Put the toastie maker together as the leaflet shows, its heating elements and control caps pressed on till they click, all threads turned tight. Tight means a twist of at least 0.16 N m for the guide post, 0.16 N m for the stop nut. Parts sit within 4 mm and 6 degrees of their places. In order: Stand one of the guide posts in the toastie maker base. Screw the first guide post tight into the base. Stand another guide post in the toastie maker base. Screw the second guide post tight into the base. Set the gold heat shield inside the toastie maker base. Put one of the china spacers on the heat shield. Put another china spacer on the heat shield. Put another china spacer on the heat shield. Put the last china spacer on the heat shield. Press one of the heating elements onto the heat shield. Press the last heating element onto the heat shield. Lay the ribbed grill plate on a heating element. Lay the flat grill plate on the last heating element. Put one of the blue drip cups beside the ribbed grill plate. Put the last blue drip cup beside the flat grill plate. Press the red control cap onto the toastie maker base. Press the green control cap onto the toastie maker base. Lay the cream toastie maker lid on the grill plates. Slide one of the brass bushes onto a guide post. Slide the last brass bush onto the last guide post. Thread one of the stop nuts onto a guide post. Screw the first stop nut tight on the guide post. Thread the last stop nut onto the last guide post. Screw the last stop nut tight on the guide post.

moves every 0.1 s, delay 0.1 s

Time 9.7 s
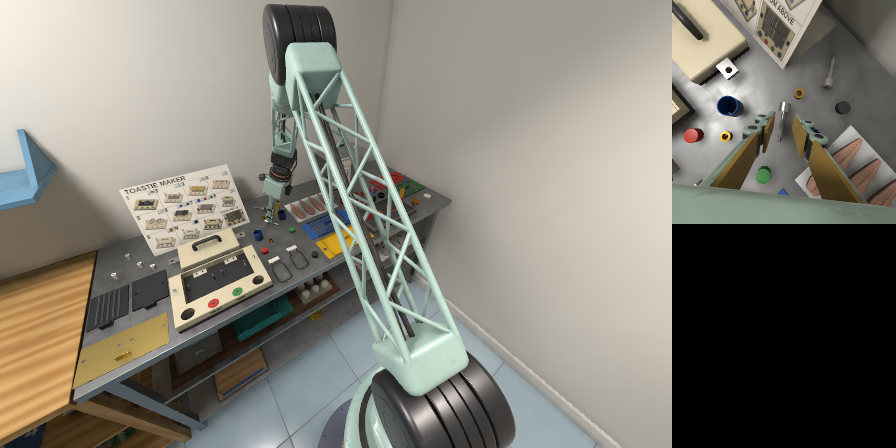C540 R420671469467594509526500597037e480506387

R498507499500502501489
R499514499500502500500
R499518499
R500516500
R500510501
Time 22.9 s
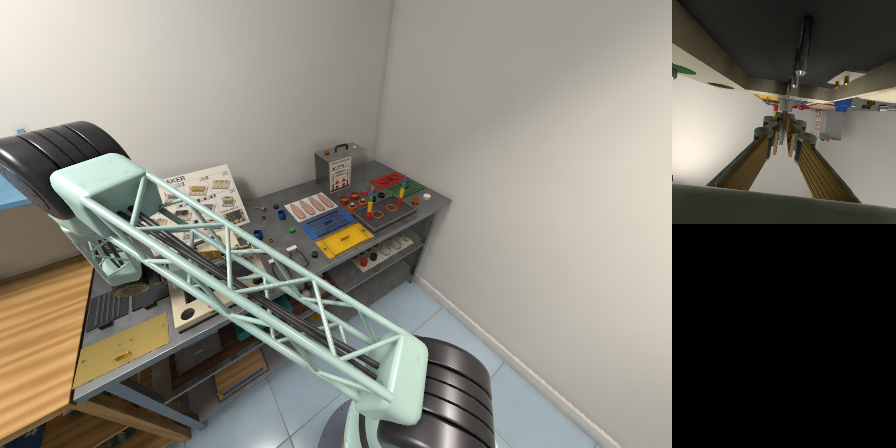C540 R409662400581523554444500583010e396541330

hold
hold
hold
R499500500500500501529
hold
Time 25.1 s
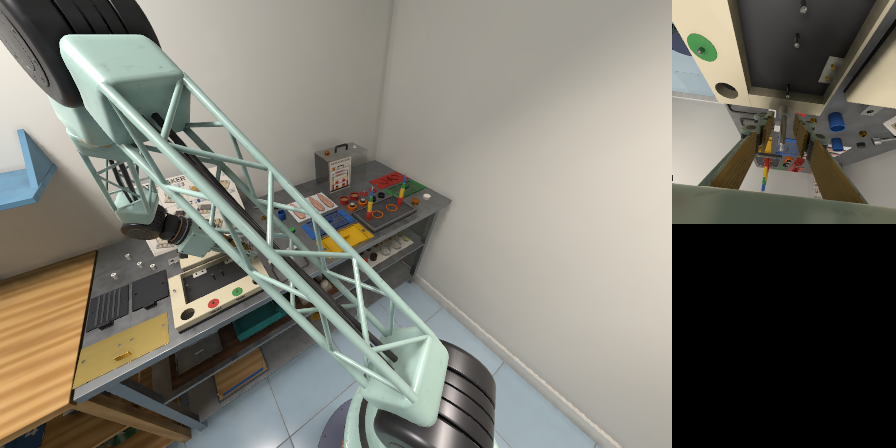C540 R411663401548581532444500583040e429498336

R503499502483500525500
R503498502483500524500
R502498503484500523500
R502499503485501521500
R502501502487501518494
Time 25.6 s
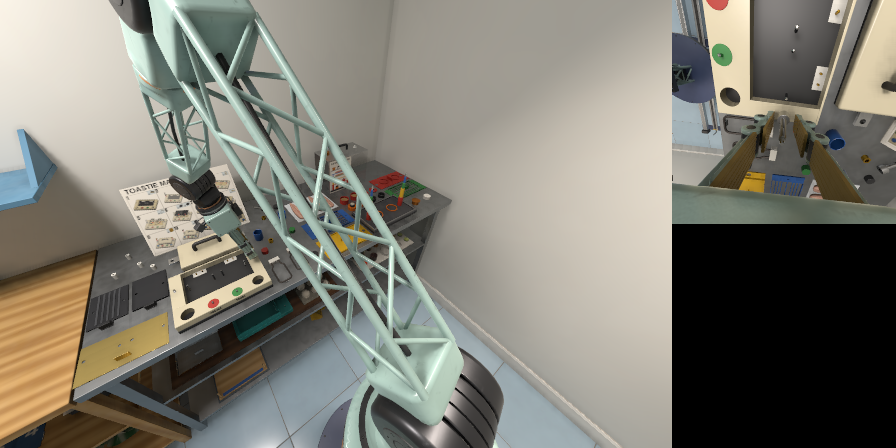C540 R412662402515598511444499583040e450486343

R501505503491500512500
R501509501495500507500
R500510500
R501508500
hold
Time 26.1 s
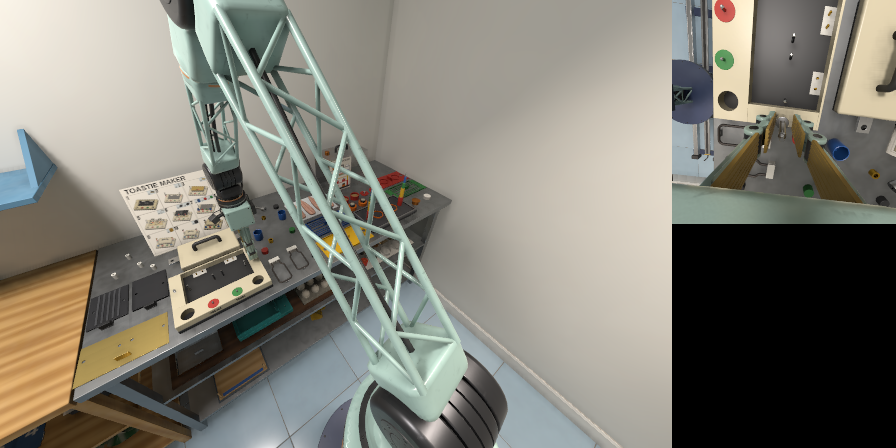C540 R413665403500600500444500583034e459485351

hold
R499500500
hold
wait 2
R502500500500500500487
R503500500
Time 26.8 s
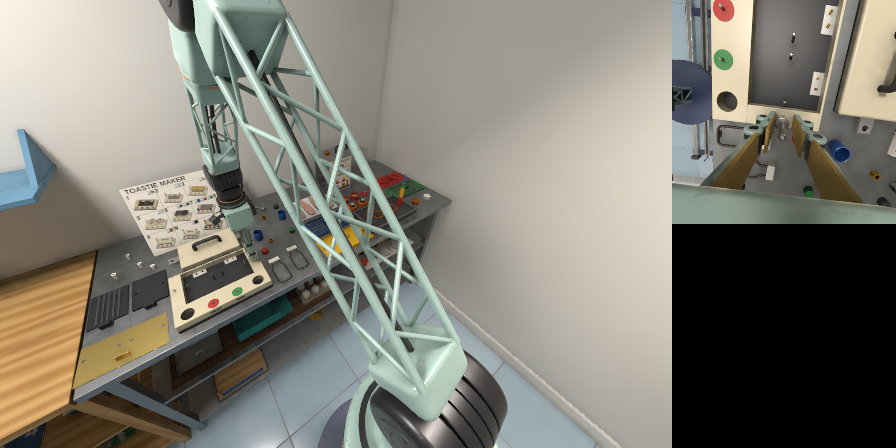C540 R413666403500600500444500583034e459485352

hold
hold
R500500501
hold
R500500501500500500494
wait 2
R500500501500517500500
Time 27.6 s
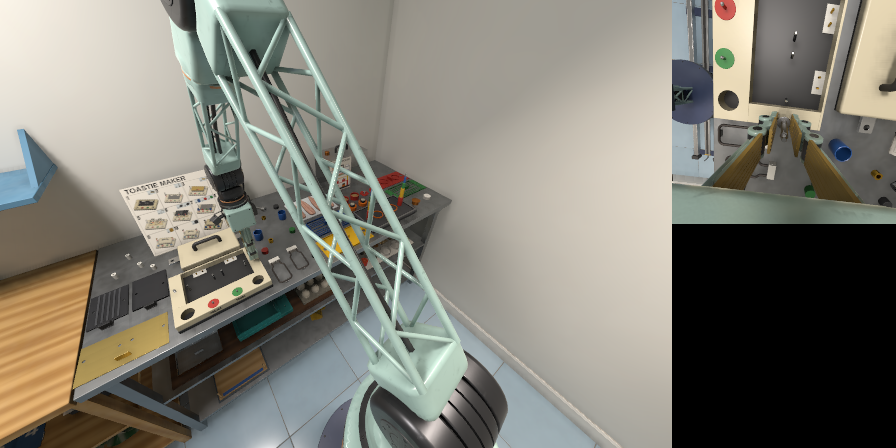C540 R414666403500600500444500583025e459485352

R500500501500534500500
R500500501500542500500
R500500501500542500500
R500500501500542500500
R500500501500542500500
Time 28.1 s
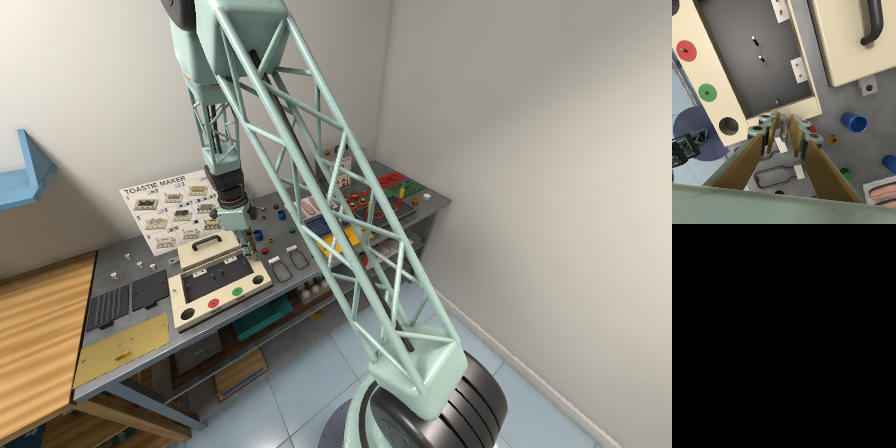C540 R414666403500600500503500600025e459485352

R500500500500542500500
R500500500500542500500
R500500500500542500500
R500500500500541500500
R500500500500541500500
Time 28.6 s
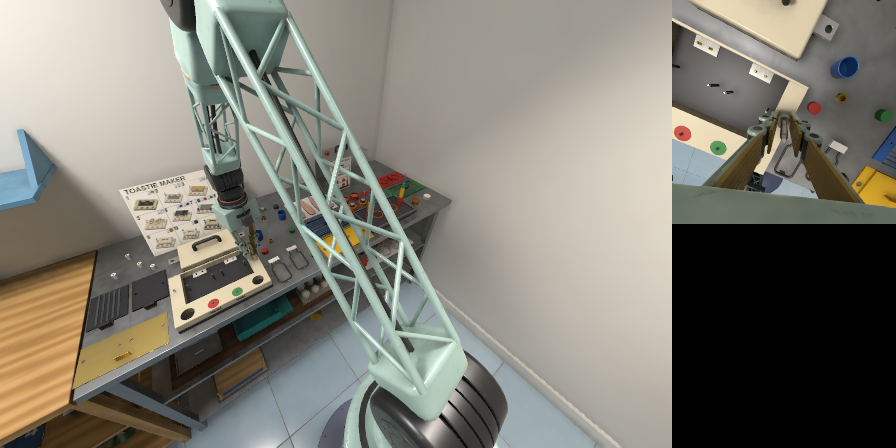C540 R414666403500600500567500574025e459485352

R500500500500542500500
R500500500500542500500
R499500500500542500500
R499500499500542500500
R499500499500541500500
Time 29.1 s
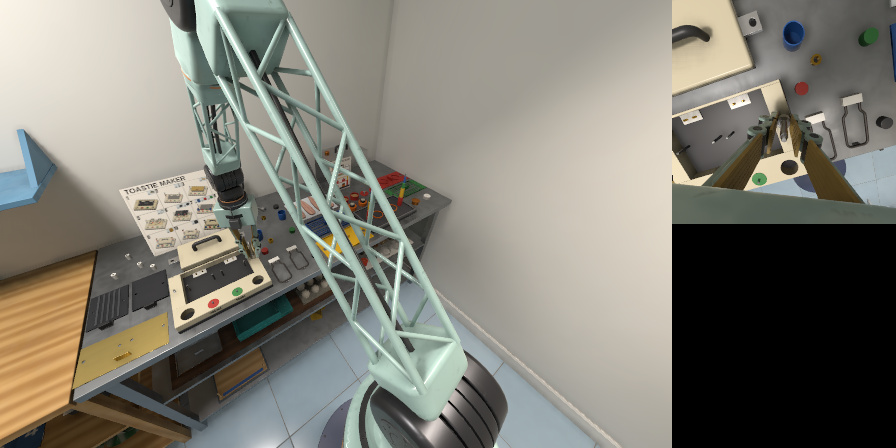C540 R414666403500600500600500507025e459485352

R499500500500541500500
R499500500500542500500
R499500500500542501500
R498500500500542501500
R498500500500541500500
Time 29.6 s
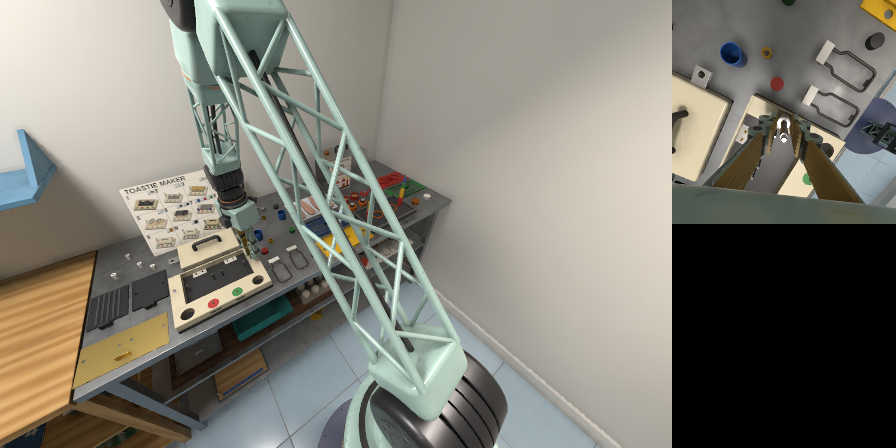C540 R414666403500600500576500435025e459485352

R498500500500541500500
R498500500500542501500
R498500500500542501500
R498500500500542501500
R498500500500542501500
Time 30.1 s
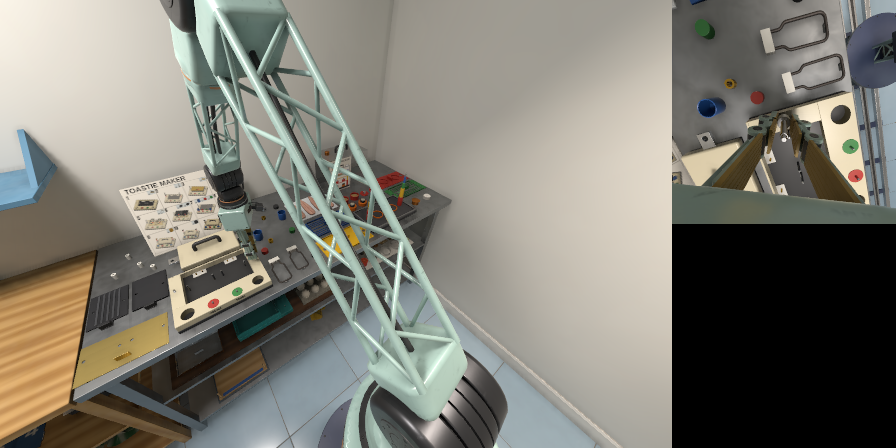C540 R414666403501600500510500400025e459486352

R498500501500542501500
R498500501501539500510
R498500501501527500507
R498500501500514501500
R498500501500505501500
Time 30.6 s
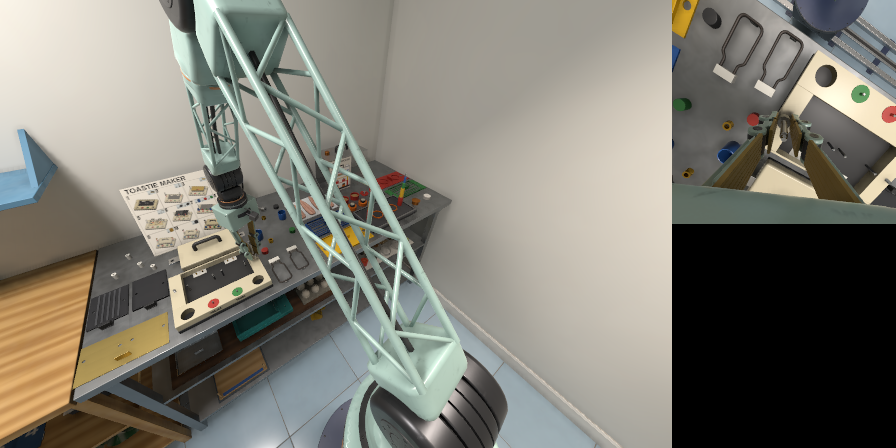C540 R414666403501600500444500417026e459486352

hold
R500500499
hold
hold
hold
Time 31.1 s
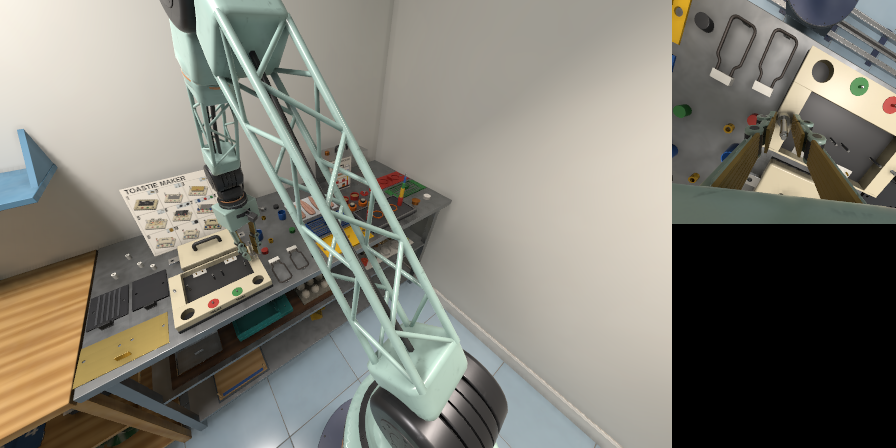C540 R414666403500600500440500420032e459486352

R500500500500483500500
R500500500500466500500
R500500500500459500500
R500500500500458500500
R500500500500458500500
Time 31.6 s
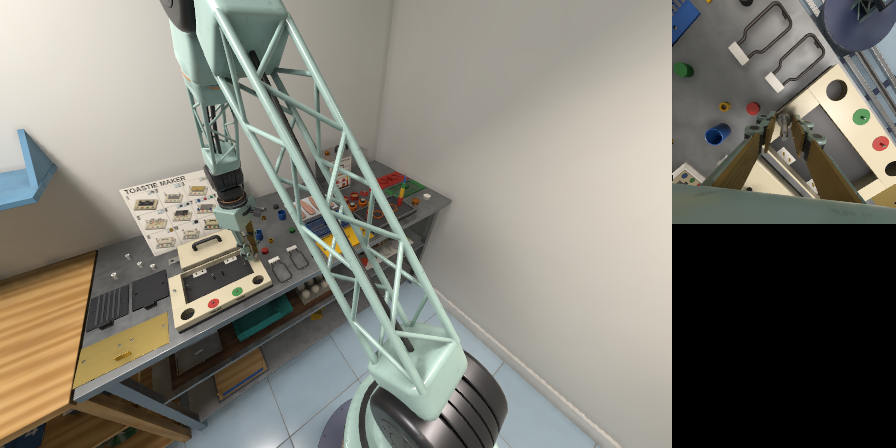C540 R414666403500600500483500401032e459485352

R500500500500459500500
R500500500500459500500
R500500500500459500500
R500500500500459500500
R500500500500458500500
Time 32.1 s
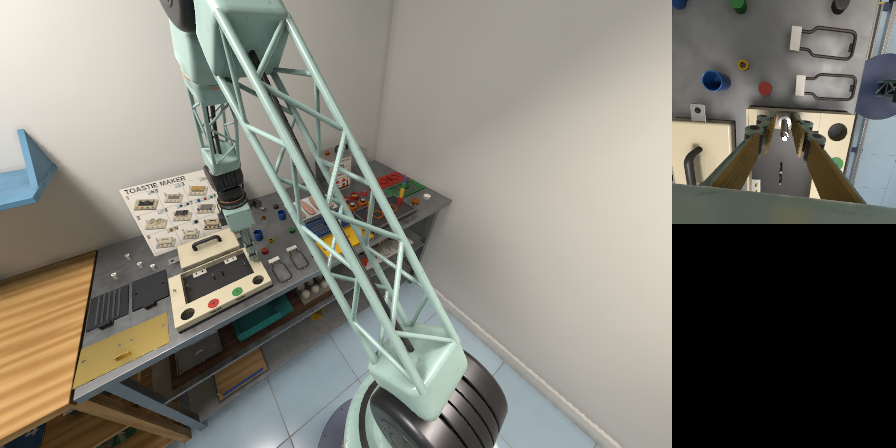C540 R414666403500600500556500417032e459485352

R500500500500458500500
R500500500500459500500
R500500501500459500500
R500500501500459500500
R500500500500459500500
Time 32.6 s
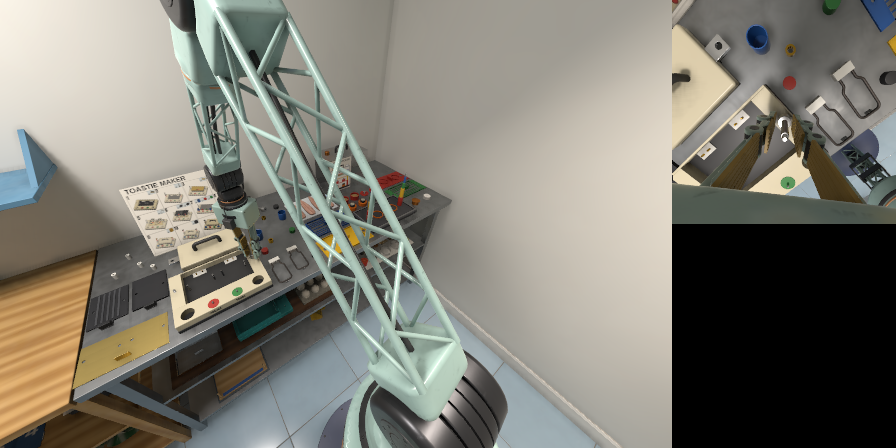C540 R414666403500600500598500480032e459485352

R500500500500459500500
R500500500500459500500
R500500500500459500500
R500500500500459500500
R500500500500458500500
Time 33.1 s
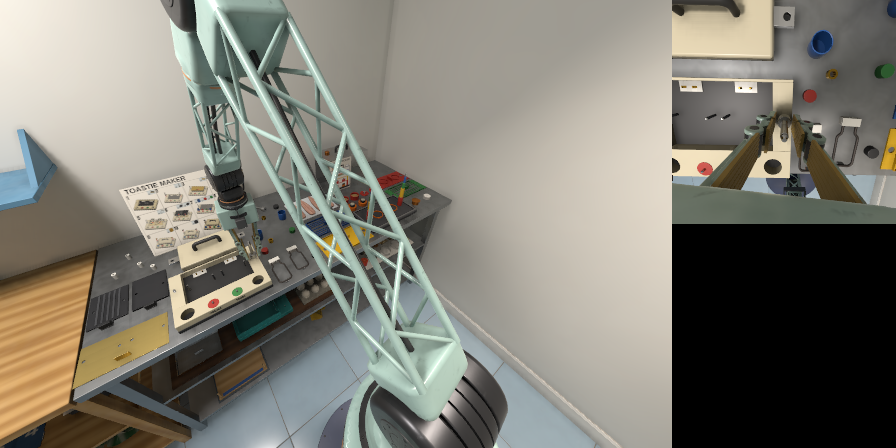C540 R414666403500600500585500553032e459485352

R500500500500458500500
R500500500500459500500
R500500500500459500500
R500500500500459500500
R500500500500459500500
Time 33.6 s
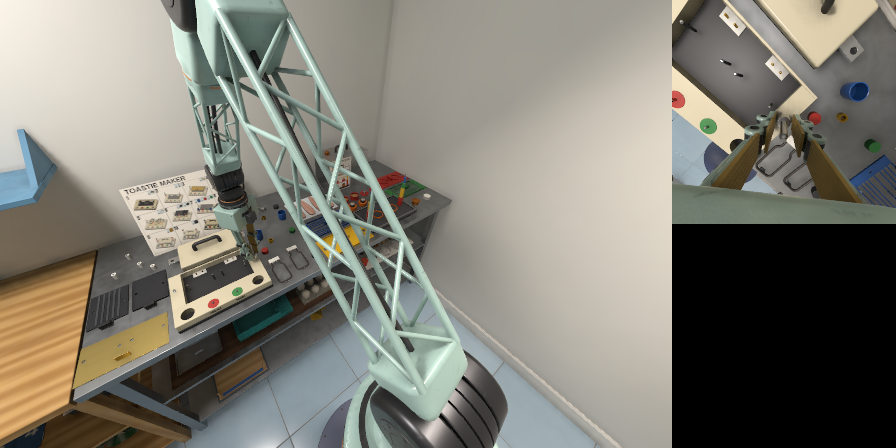C540 R414666403500600500525500597032e459485352

R500500500500459500500
R500500500500459500500
R500500500500459500500
R500500500500458500500
R500500500500458500500
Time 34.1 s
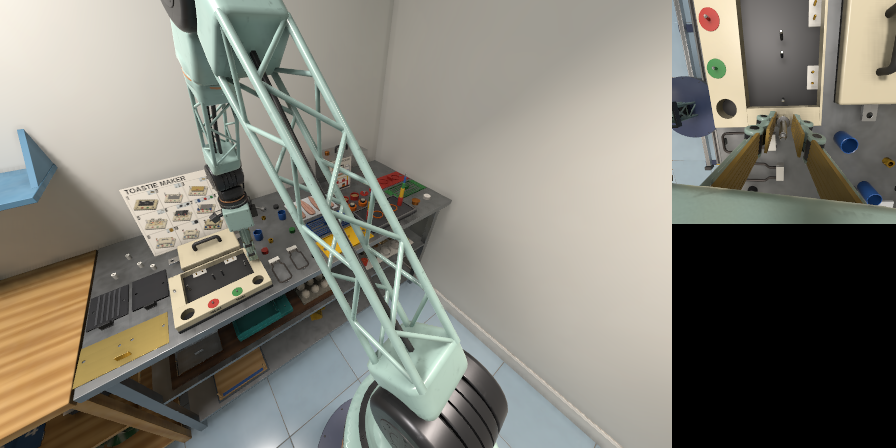C540 R414666403500600500451500587032e459486352

R500500500500459500500
R500500500500459500500
R500500500500459500500
R500500500500459500500
R500500500500458500500
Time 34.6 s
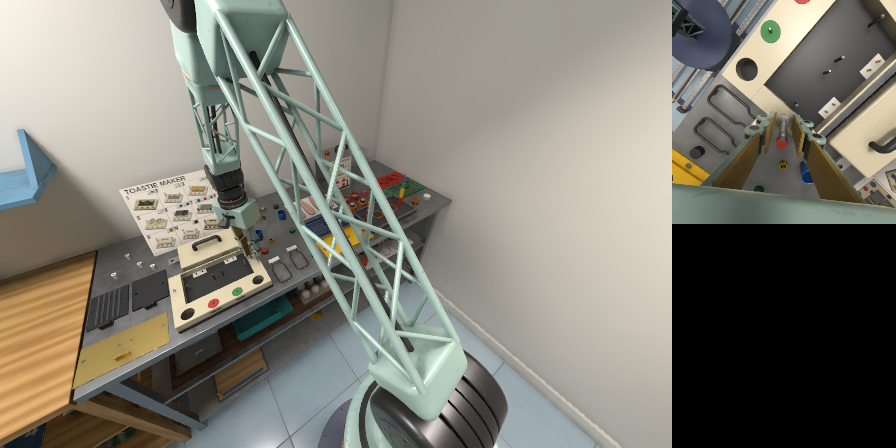C540 R414666403500600500404500529032e459486352

R500500500500458500500
R500500499500459500500
R500500500500462500488
R500500500500473500500
R500500500500486501500
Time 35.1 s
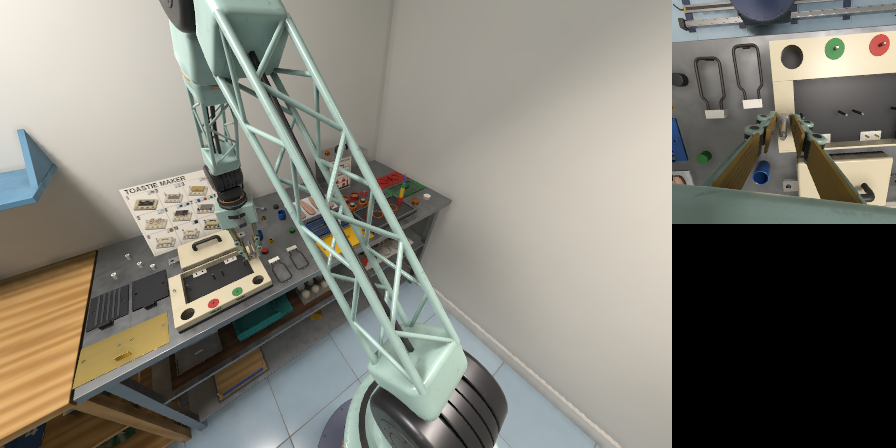C540 R414666403501600500411500455030e459486352

R500500500500495501500
R500500500500499500500
hold
R500500500500501500494
hold
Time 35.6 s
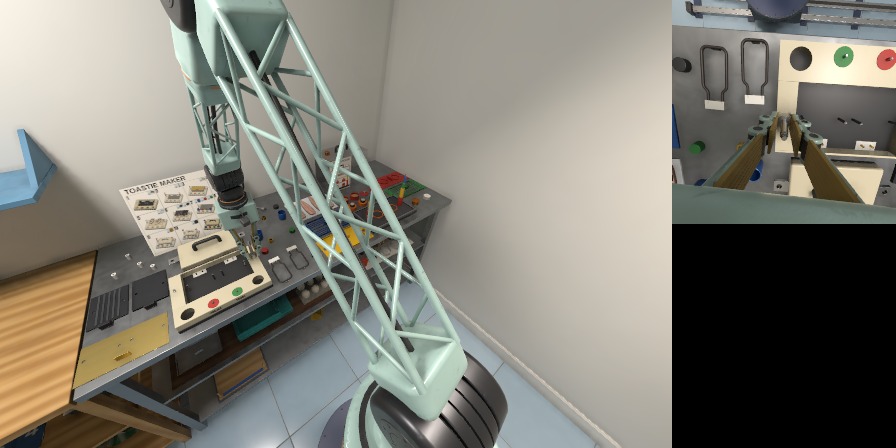C540 R414666403500600500413500450024e459486352

R499500500500500500500
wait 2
R500500500500517500500
R500500500500534500500
R499500500500541500500
R499500499500541500500
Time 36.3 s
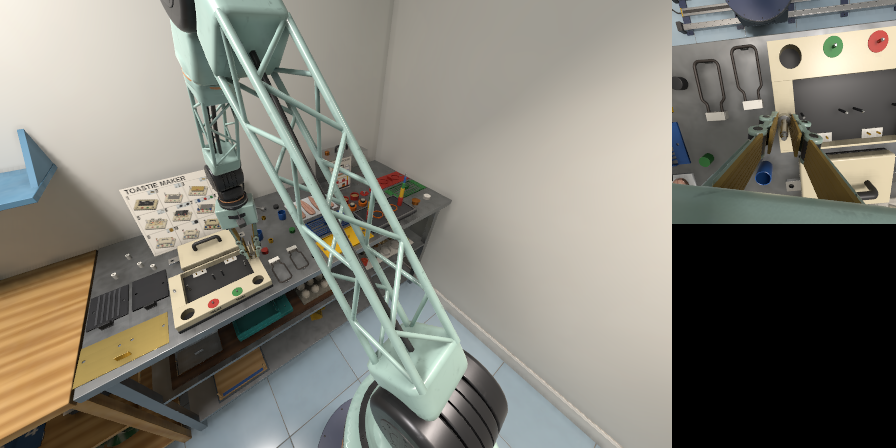C540 R414666403500600500402500480024e459486352

R499500499500542500500
R499500500500542500500
R499500500500541500500
R499500500500541500500
R499500500500541500500
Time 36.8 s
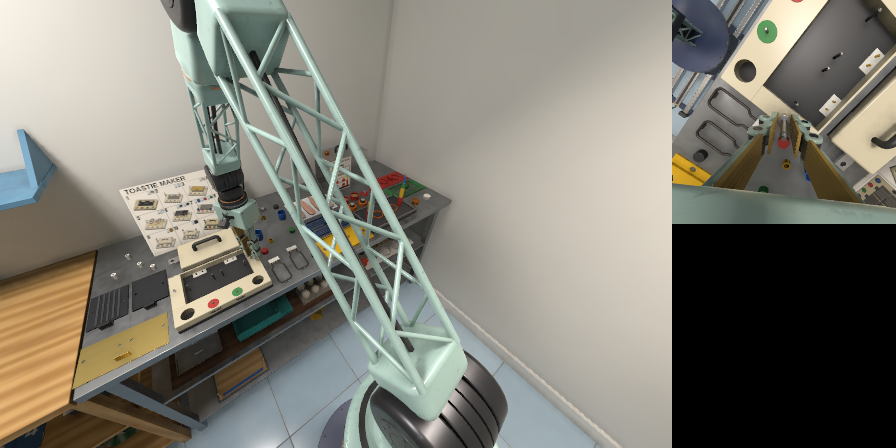C540 R414666403500600500412500547024e459486352

R498500500500541500500
R498500500500542500500
R498500500500542501500
R498500500500541501500
R498500500500541501500
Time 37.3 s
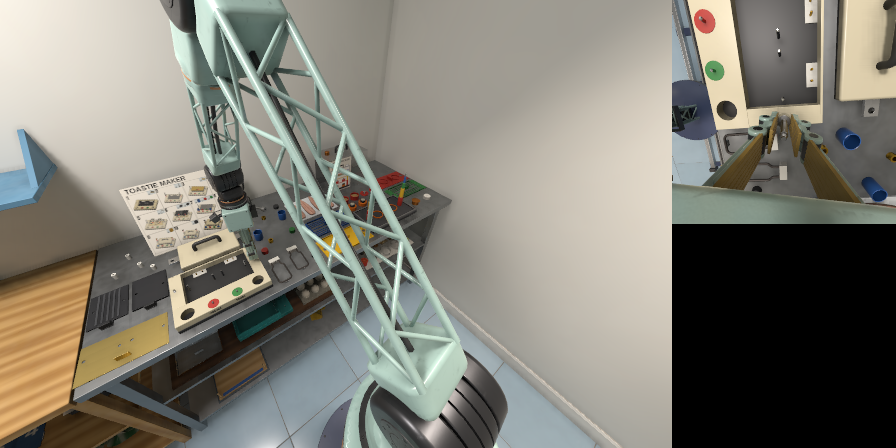C540 R414666403500600500469500595024e459486352

R498500500500542500500
R498500501500542500500
R498500501500541500500
R498500501501541501500
R498500501501541501500
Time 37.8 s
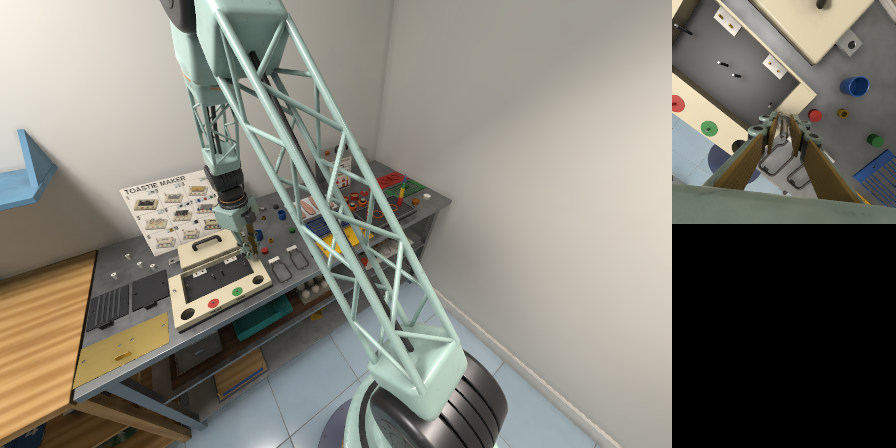C540 R414666403501600500543500590024e459486352

R498500501501541501500
R498500501500542500500
R498500501500542500500
R498500502500541500500
R499500502501541501500
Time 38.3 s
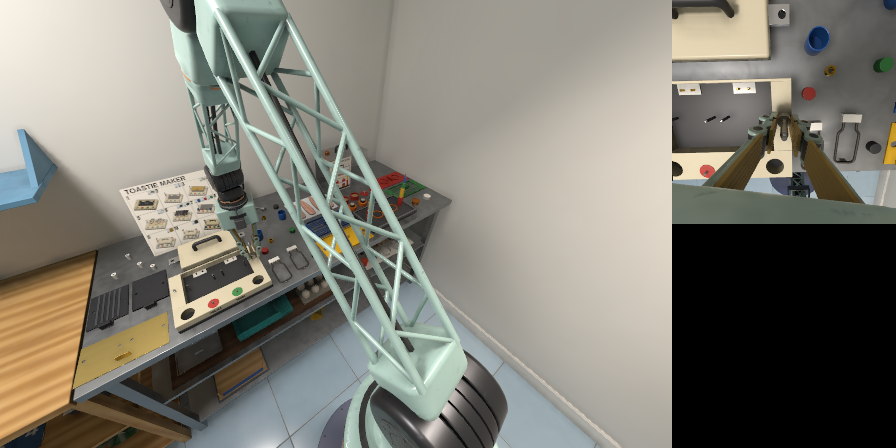C540 R414667403501600500594500535024e459486352

R499500502501542500500
R499500501501542500500
R499500501500541500500
R499500501500541501500
R499500502500541501500
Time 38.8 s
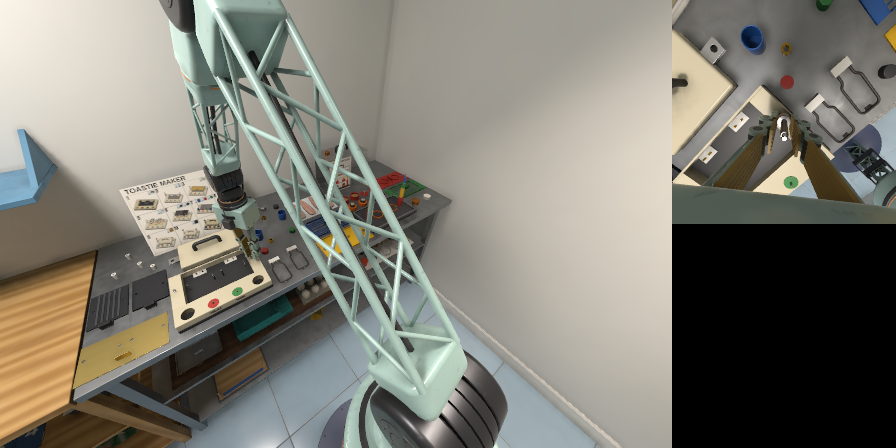C540 R414667403501600500592499460024e458486352

R500500501501541500500
R500500501501541500500
R500500501501542500500
R500500501500542501500
R500500501500541501500
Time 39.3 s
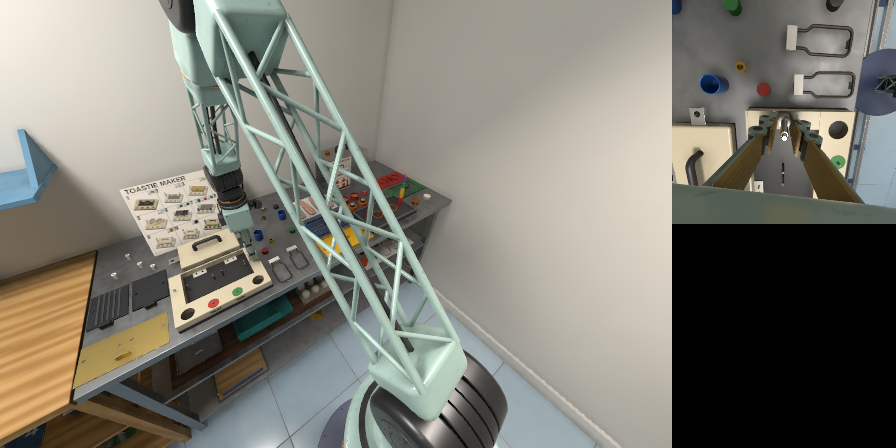C540 R414667403501600500539500408024e458486352

R500500501500541500500
R500500501500541499500
R500500500500541500500
R500500500501539501510
R500500500501528500508
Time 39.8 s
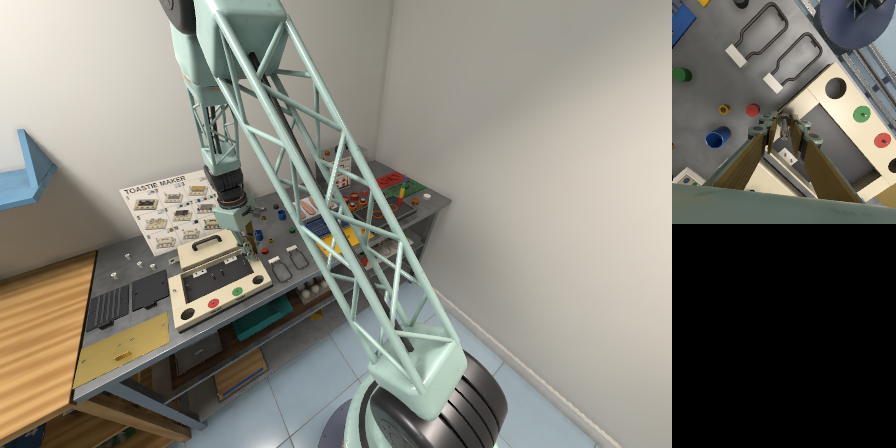C540 R414667403501600499464500407024e459486352

R500500500500514500500
R500499500500505500500
hold
hold
hold
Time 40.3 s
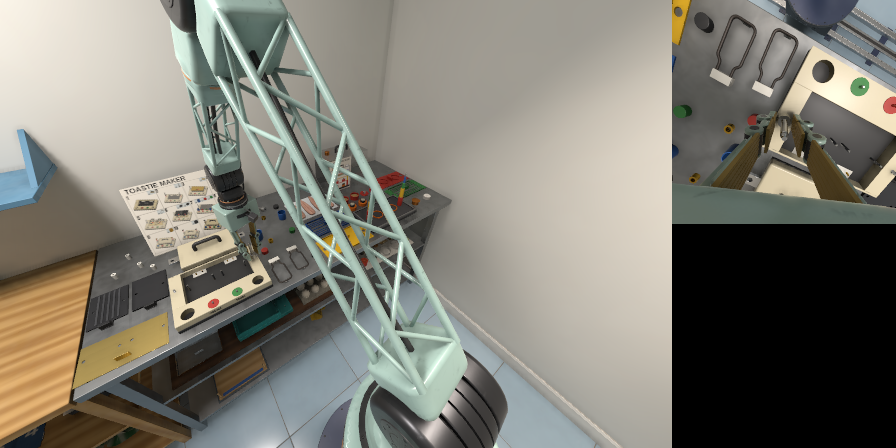C540 R414666403500600500440500420033e459485352

hold
hold
R500500500500483500500
R500500500500466500500
R500500500500459500500
R500500500500459500500
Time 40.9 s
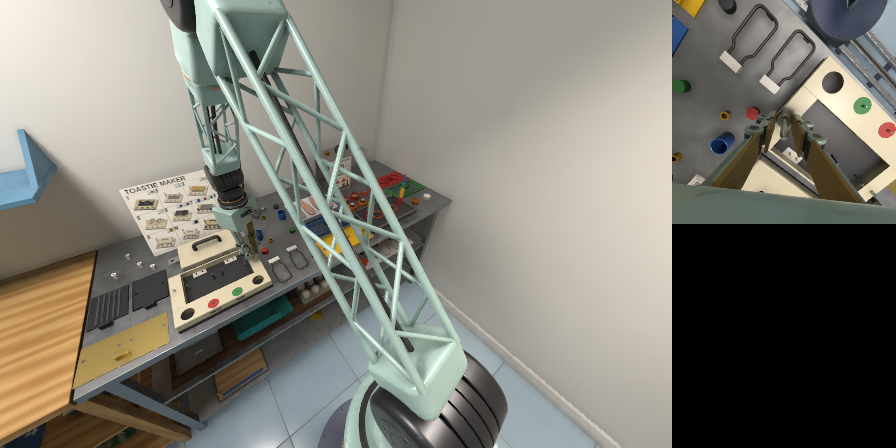C540 R414666403500600500468500405033e459485352

R500500500500458500500
R500500500500458500500
R500500500500459500500
R500500500500459500500
R500500500500459500500
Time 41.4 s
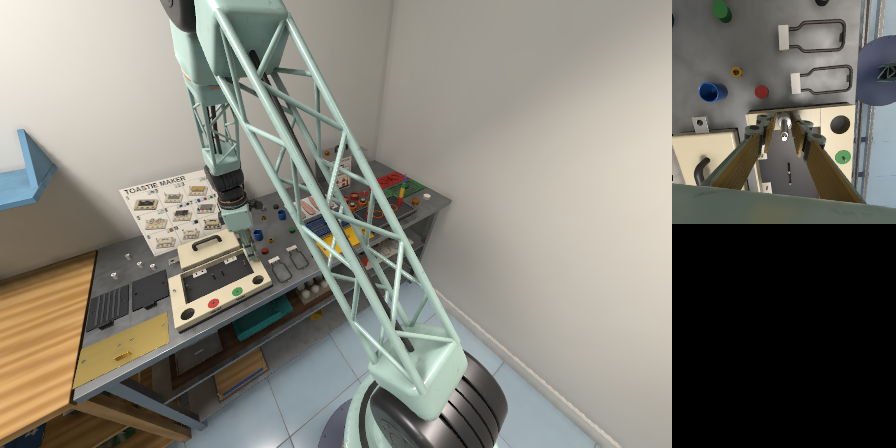C540 R414666403500600500543500410032e459485352

R500500500500459500500
R500500500500459500500
R500500500500459500500
R500500500500459500500
R500500500500458500500
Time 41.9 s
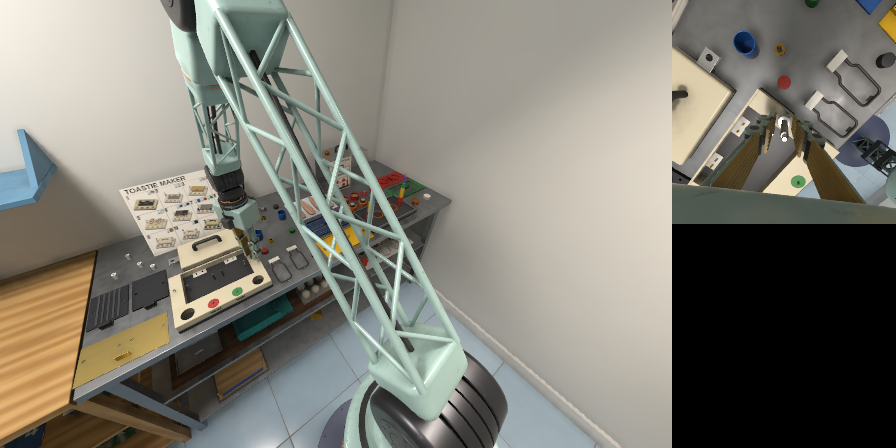C540 R414666403500600500593500464032e459485352

R500500501500458500500
R500500501500459500500
R500501500500459500500
R500500499500459500500
R500500500500459500500
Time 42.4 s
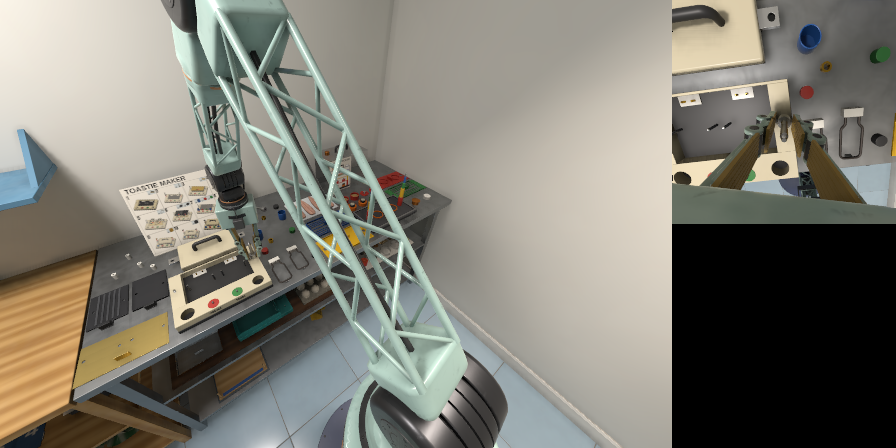C540 R414667403500600500592500539033e459486352

R500500500500458500500
R500500500500459500500
R500500500500459500500
R500500500501459500500
R500501500501459500500
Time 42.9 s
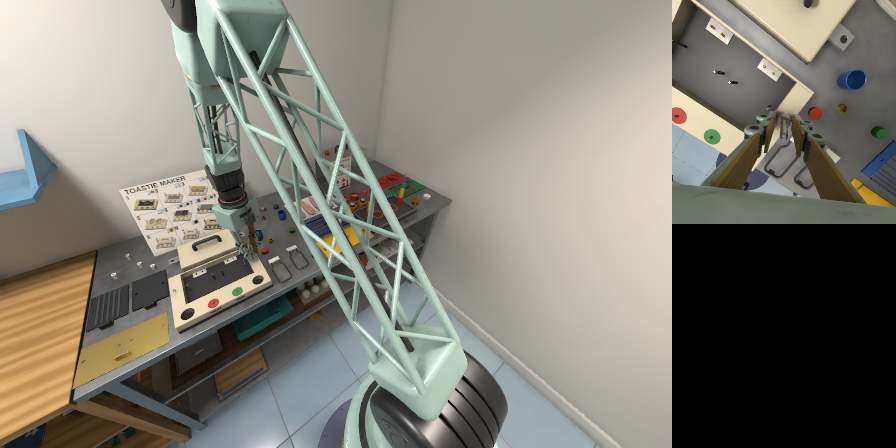C540 R414667403500600500539500592033e459486352

R500500500500459500500
R500499500500458500500
R499500500500459500500
R500500500500459500500
R500500501500459500500
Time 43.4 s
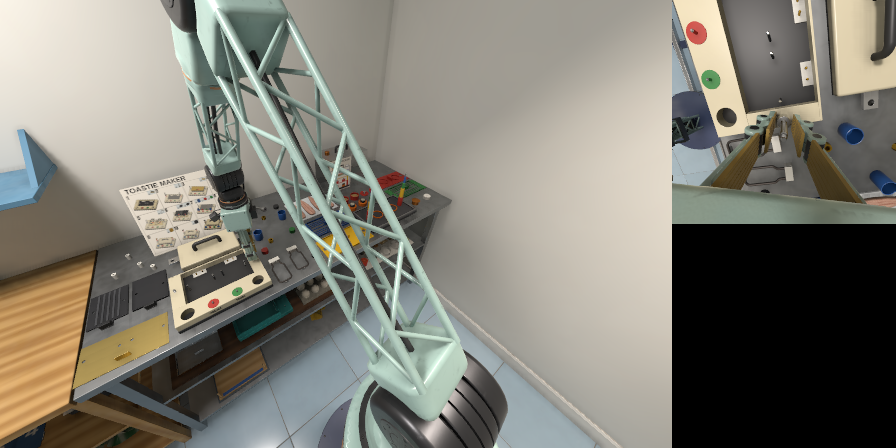C540 R413667403500600500465500594033e459485352

R500500500500459500500
R500500500500459500500
R500501500500458500500
R500500500500458500500
R500499500500459500500
